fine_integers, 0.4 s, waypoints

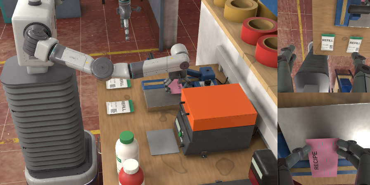R 715 -315 64, 0 9 -100, -100 0 0, 57, tips 0 -38 139, 12 36 139, -12 36 139. L 482 -86 311, 0 0 -100, 0 -100 0, 126, tips 0 75 145, 12 -74 147, -12 -74 147. Camera 344 -1782 1171, 9 80 -60, 99 -13 -2
71513,-31494,6433,-21778,21752,1022,5675,0,-3758,13903,1151,3626,13930,-1151,3628,13903,48237,-8640,31109,-31393,11,25,12610,0,7515,14544,1152,-7408,14653,-1151,-7408,14653

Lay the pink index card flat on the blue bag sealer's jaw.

71505,-29837,6050,-21798,21746,944,4174,0,-3446,13878,1151,3373,13905,-1151,3447,13902,48259,-8629,31097,-31395,1,33,12610,0,7515,14544,1152,-7408,14653,-1151,-7408,14653
